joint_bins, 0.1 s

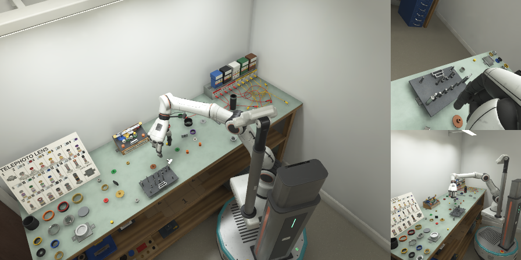R joints -49 29 66 5 104 -124, 347 542 937, -1 0 -100, -75 67 0, 50, tips 21 18 177, 24 117 179, 3 61 105, -17 57 94, -31 56 85. Torso joints 314. Base. Camera -673 519 2110, 69 -12 -72, -23 -97 -7

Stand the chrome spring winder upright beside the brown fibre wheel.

128 128 128 128 128 128 134 128 120 128 128 136 128 129 128 128 128 128 128 128 128 128 128 128 128 128
